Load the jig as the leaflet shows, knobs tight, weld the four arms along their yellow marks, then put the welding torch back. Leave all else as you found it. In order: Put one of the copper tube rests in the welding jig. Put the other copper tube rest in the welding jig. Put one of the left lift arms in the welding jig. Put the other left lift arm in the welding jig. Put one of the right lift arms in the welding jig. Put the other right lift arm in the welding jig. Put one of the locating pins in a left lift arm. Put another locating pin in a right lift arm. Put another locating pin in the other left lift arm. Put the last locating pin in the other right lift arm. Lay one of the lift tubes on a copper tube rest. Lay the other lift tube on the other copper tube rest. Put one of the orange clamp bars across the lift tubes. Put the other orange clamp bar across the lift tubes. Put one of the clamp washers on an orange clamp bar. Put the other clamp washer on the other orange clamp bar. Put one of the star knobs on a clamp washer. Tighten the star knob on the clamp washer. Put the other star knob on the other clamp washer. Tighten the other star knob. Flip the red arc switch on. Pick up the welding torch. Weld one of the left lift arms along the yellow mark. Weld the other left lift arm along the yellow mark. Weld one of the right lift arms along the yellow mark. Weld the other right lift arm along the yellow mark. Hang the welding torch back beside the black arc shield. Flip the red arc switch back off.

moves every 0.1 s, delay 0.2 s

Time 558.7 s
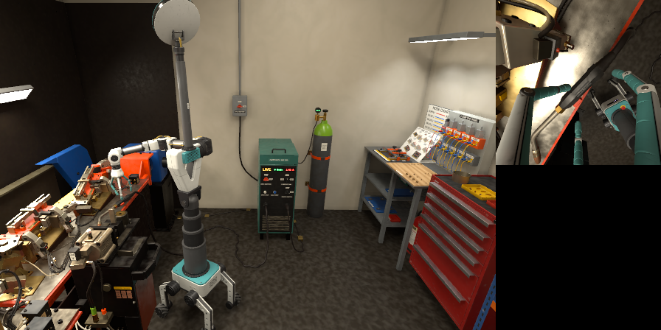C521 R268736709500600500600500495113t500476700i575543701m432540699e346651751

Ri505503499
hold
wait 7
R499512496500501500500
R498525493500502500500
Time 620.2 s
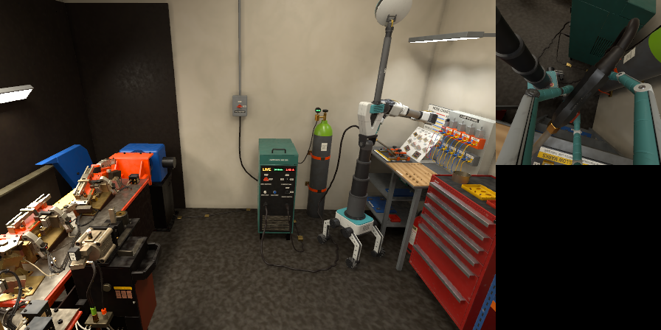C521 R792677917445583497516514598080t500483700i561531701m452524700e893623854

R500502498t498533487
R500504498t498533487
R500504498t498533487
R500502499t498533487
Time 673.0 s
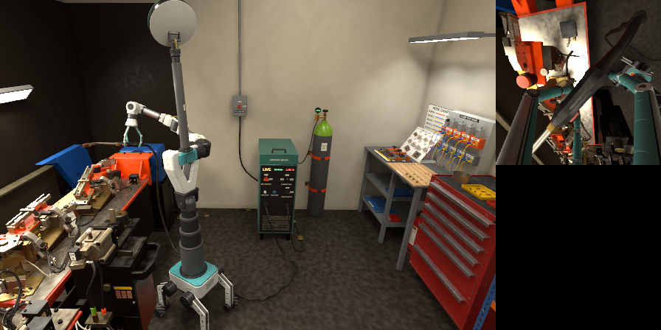C521 R272661759487597479581498442080t500482701i562530701m453524700e364622768

R497531448506487500500t499533487
R499534446506487500500t499533487
R500536444506486499500t498533487
R500537443507485499500t498533487
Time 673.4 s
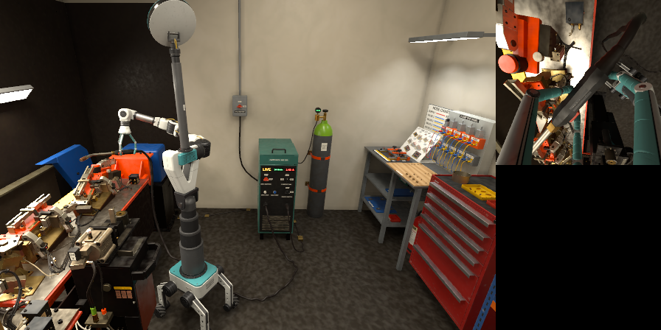C521 R269672744491598485589501454080t500482701i562530701m453524700e360626766

R500537445507486499500t498533487
R500535447506486500500t498533487
R501536451506487499500t498533487
R501539453506486499500t498533487
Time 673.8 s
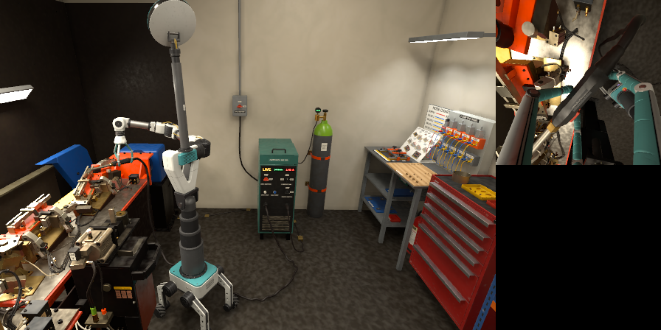C521 R268686727494600493595503469080t500482701i562530701m453524700e355631761

R501541460505488499500t498533487
R501544467503491500500t498533487
R500548478501495500500t498533487
R501553486t498533487i489484501
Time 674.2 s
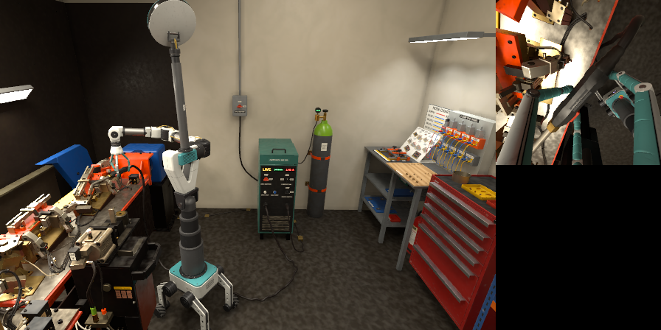C521 R268700713496600499599503483080t500482701i562530701m453524700e349636755

R501557492t498533487
R501557496t498533487
R502552497t498533487
R502545498t498533487
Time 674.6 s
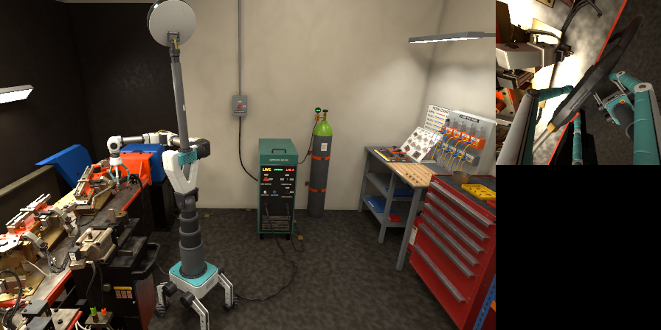C521 R268719709497600501599503486080t500482701i562530701m453524700e348646754

R502537498t498533487
R501529498t498533487
R501518498t498533487
Rt498533487
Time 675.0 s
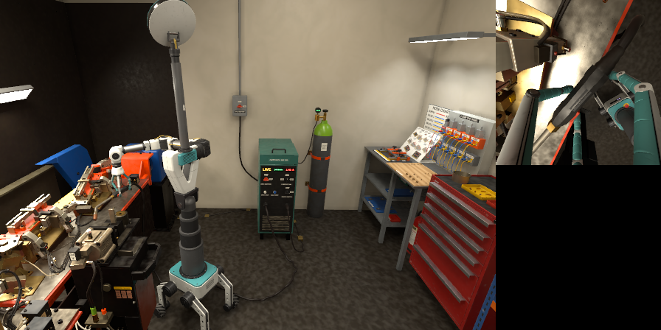C521 R268735709497600501599503486080t500482701i562530701m453524700e348653753

Rt498533487
Rt498533487
Rt498533487
Rt498533487
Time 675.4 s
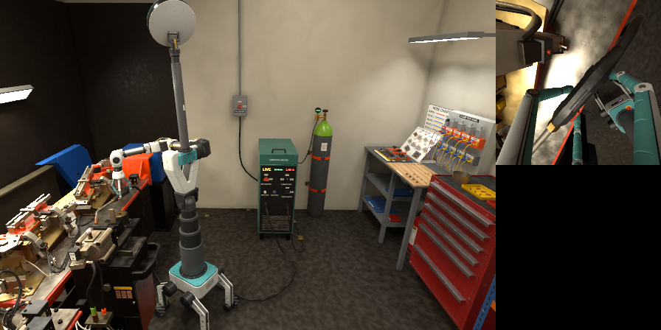C521 R268739709496600501599504486080t500482701i562530701m453524700e348655753

Rt498533487
Rt498533487
R501495500499500499500t498533487
Rt498533487
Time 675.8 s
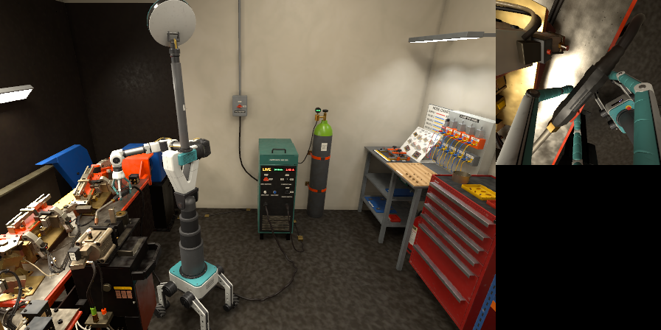C521 R268739709496600501599504486080t500482701i562530701m453524700e348655753

R501495500t498533487
Rt498533487
Rt498533487
Rt498533487
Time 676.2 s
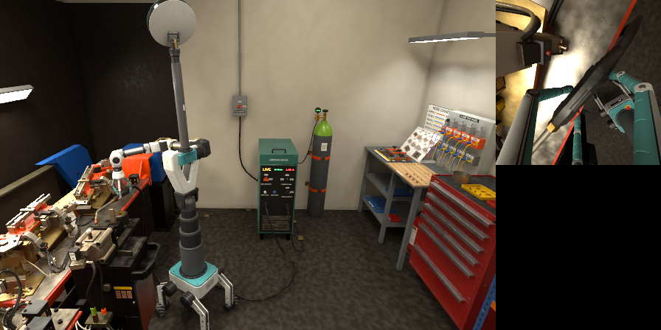C521 R268739709497600501599503486080t500482701i562530701m453524700e348655752

Rt498533487
Rt498533487
Rt498533487i490484500
Rt498533487
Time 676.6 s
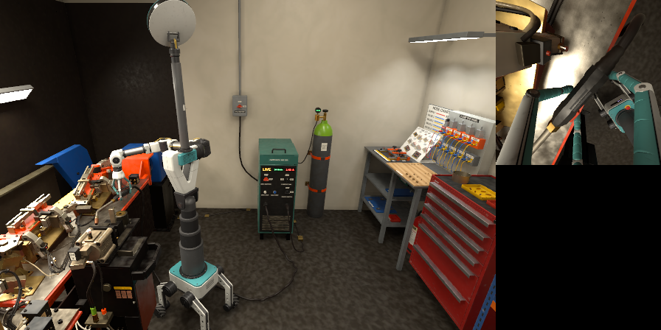C521 R268739710497600501599503486080t500482701i562530701m453524700e348655752

Rt498533487
R501499499498500500500t498533487
R501506499498500499500t498533487
R501513499t498533487
R501517499498500498500t498533487
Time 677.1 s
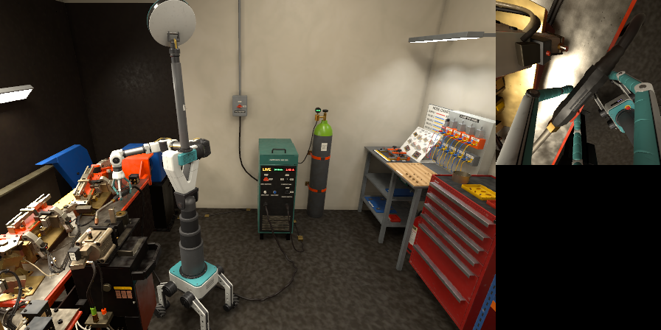C521 R268740710498600500599502486080t500482701i562530701m453524700e348656752

R501516499t498533487
R501513499498500499500t498533487
R501510498t498533487
R501507498t498533487
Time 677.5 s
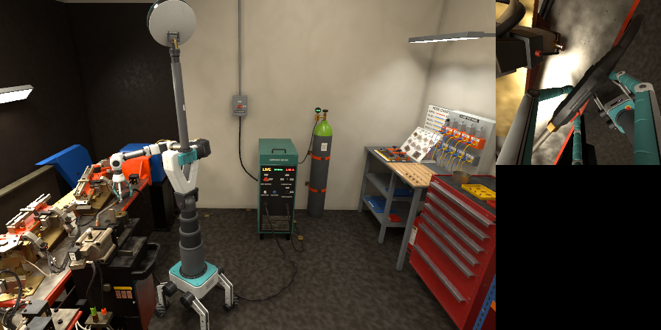C521 R269747710500600500599500486080t500482701i562530701m453524700e347659751

R501504498t498533487
Rt498533487
Rt498533487
Rt498533487
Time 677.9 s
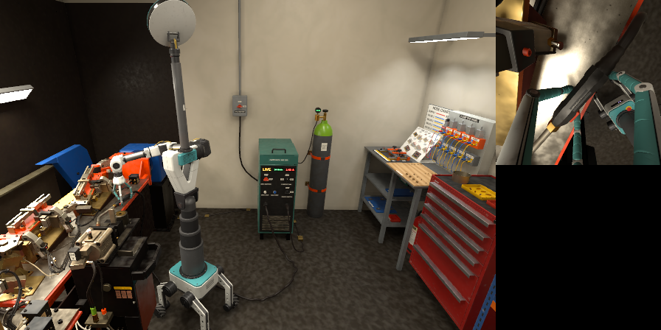C521 R269750710500600500599500486080t500482701i562530701m453524700e347661750

Rt498533487
Rt498533487
Rt498533487
Rt498533487
R500496498t498533487
Rt498533487
Rt498533487
Rt498533487
Rt498533487
Rt498533487
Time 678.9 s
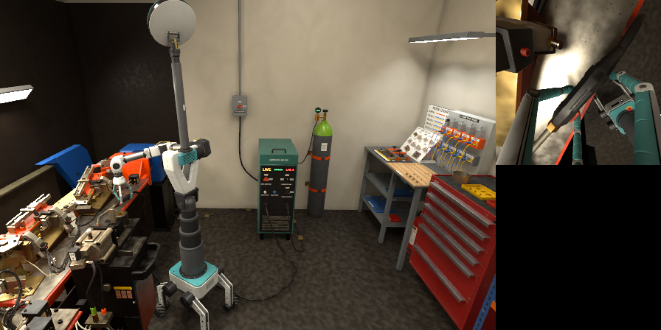C521 R268751710500600499599500486080t500482701i562530701m453524700e347661750

Rt498533487
Rt500501498i508505500m488507500
Rt500491499i510506500m482510499
Rt500493498i512506498m482510498
Rt500491499i514505497m480507497
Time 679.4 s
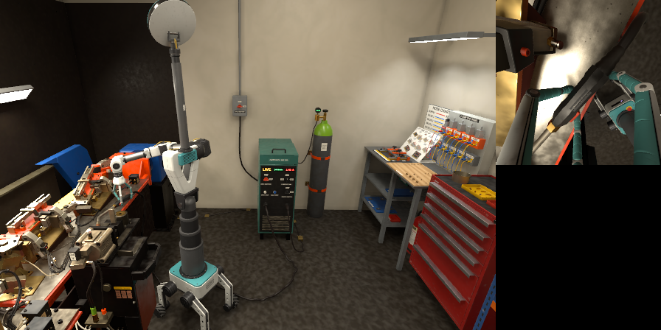C521 R268751709500600499599500486088t500481700i565533701m449530701e347661750

R501504500501500500500t500491501i506501499m491504500
Rt500495501i496500500m498503501
Rt500500501i490500501m504501501
Rm504501500
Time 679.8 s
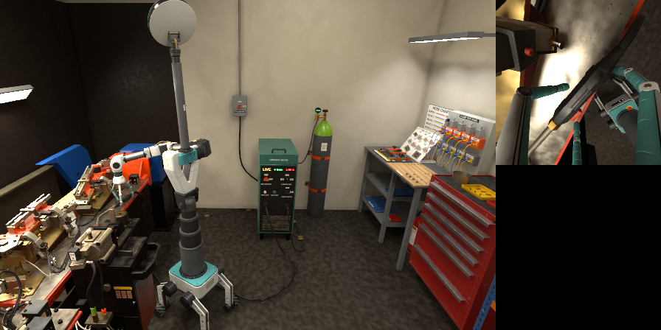C521 R268750709499600499599500486121t500469700i578538699m427538699e347661750

Rt500502499i496501500
Rt500501499
hold
hold
R501490499
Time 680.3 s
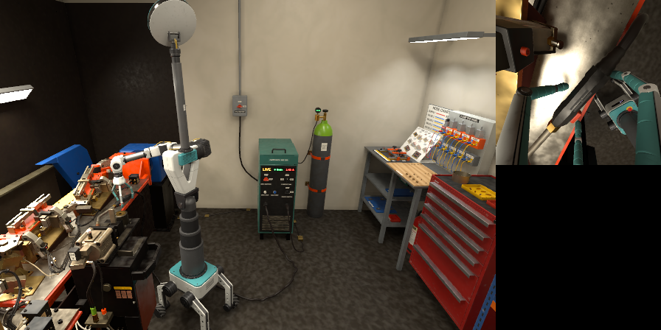C521 R268751709499600499599501486111t500471699i568539700m432539699e347662750

R501480499
R500471499
R500469499
R500477499
hold
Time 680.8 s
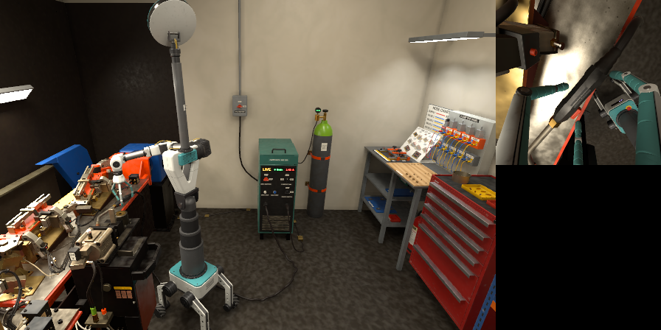C521 R269745709499600499599501486111t500471699i568539700m432539699e347658751

R501495499
hold
hold
hold
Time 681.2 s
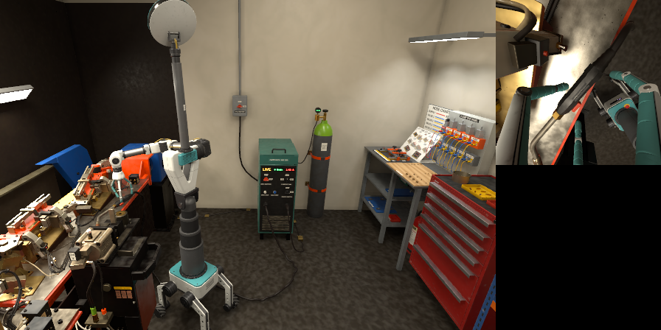C521 R268741710499600499599501486111t500471699i568539700m432539699e347657752

R500479499t500505500i495498500m505497500
R500459499500500499500i491495500m510495500
R500441498t500504500i490494500m511494500
R501440498i490494500m511494500
R500455498i490494500m511494500
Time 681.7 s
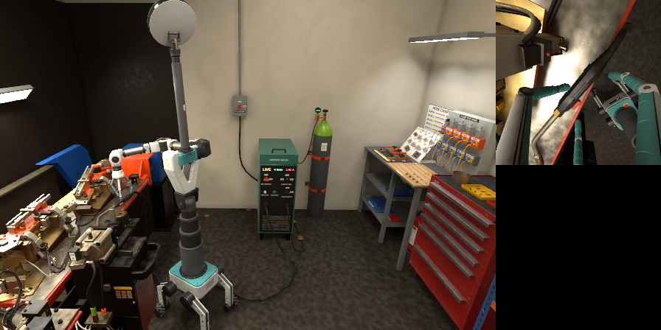C521 R268734710500600499599500486097t500476699i561535700m440535699e347652752

Ri490494500m511494500
Ri490494500m511494500
R500496498i490494500m511494500
Ri490494500m510494500
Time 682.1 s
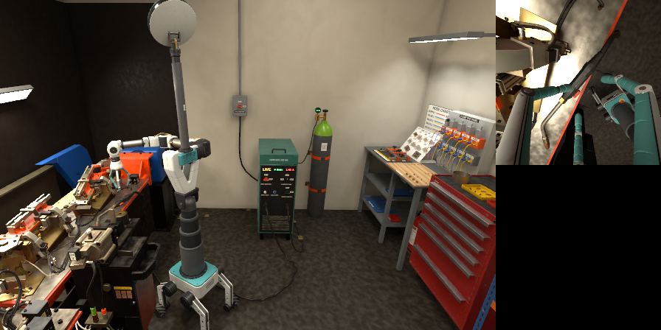C521 R268721710500600499599500486075t500476699i548528700m454527699e347646753

Ri490494500m510494500
Ri490494500m510494500
Ri490494500m510494500
Ri489494500m510494500
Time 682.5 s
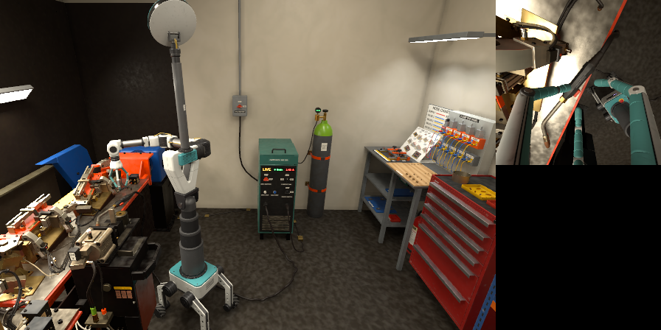C521 R268720709500600499599500486055t500476699i535520700m467519699e347646753

Ri490495500m504497500
Ri495497500m504498500
Rt500502499i498499499m503499499
Rt500510498i490494497m512493497 B499498497
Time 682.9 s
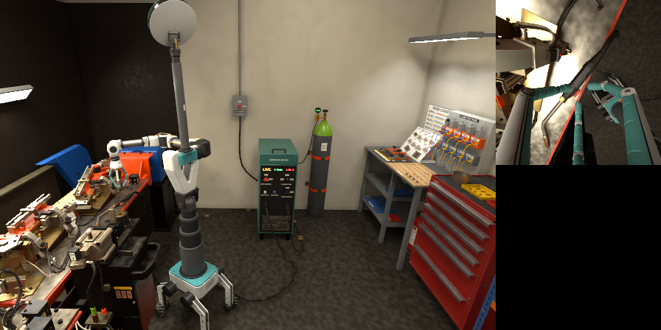C521 R268720709500600499599500486037t500476699i522513700m477513699e347646753

Rt500502500i497498500m503498500 B498494491
Rt500506499i490494498m509495498 B496488482
Rt500494502i505503502m494503502 B494481472
B491474462
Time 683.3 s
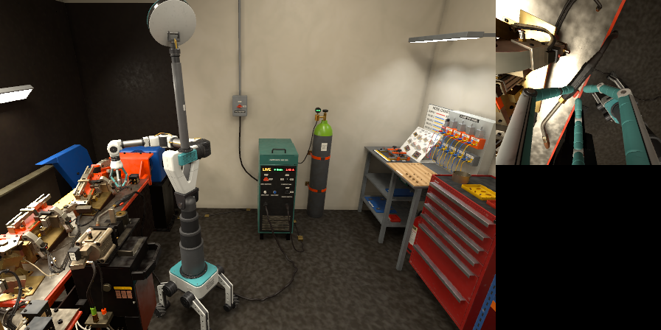C521 R270721712500600499599499484023t500482698i516509698m485509698e351646756

Rt500494501 B489469453
B487464445
B485460438
B483456432
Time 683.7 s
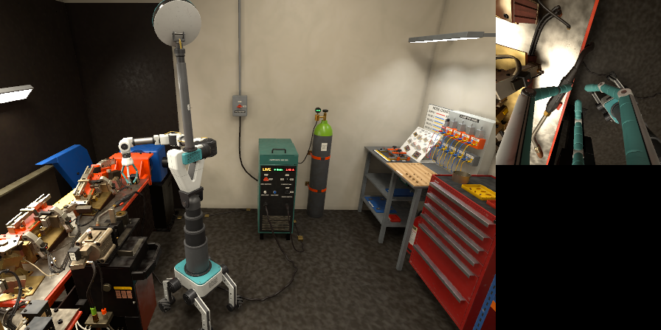C521 R285721731500600499597499475033t500477700i520511700m480511700e368646766

B482453426
B481449422
B479447418
B478445416
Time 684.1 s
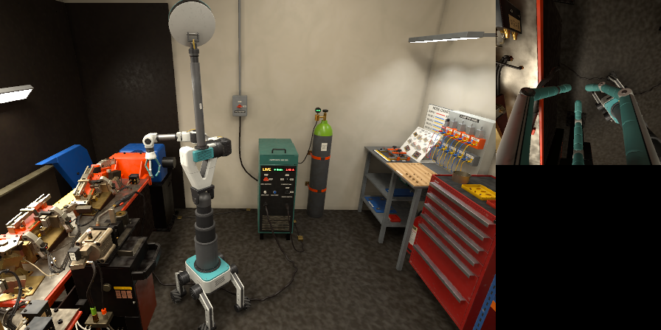C521 R318720763500600499590500457034t500476699i520512700m480511700e407646781

B478445414
B478445414
R500499499 B478446415
B479447418
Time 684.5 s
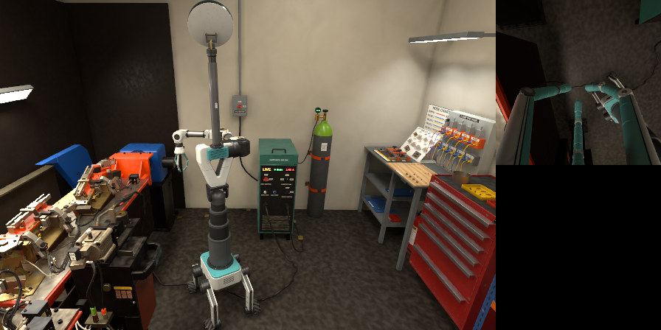C521 R375720797500600499575500434034t500476699i520512700m480511700e472646790

B480449421
B481452426
B483456431
B485460438
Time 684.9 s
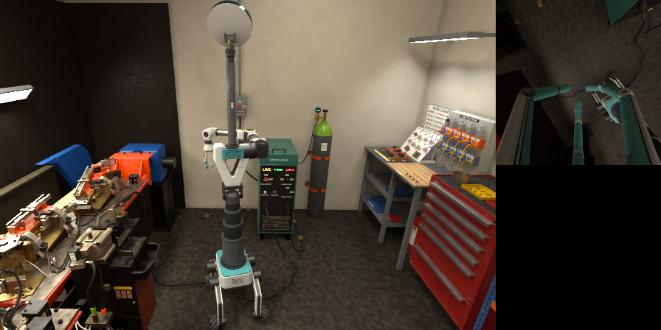C521 R430720812499600499558500418034t500476699i520512700m480511700e520646783

B487464445
B489469453
B491475462
B493481471
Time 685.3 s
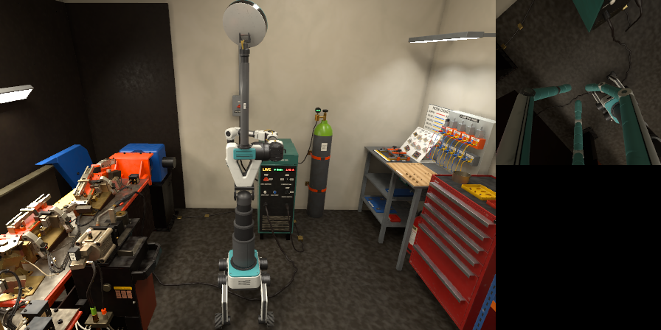C521 R472720815499600499543500410034t500476699i520512700m480511700e553646772

B496488480
B498494490
hold
hold
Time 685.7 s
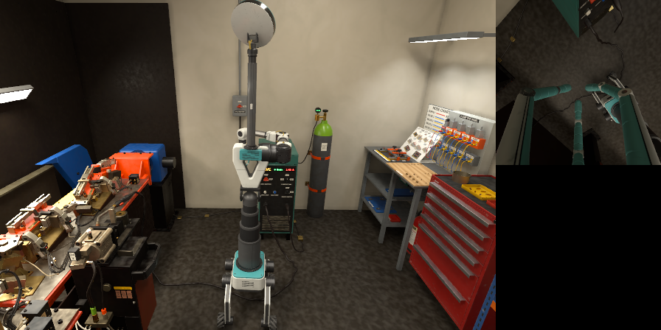C521 R491720814499600499536500407034t500476699i520512700m480511700e565646766

hold
hold
hold
R500499499
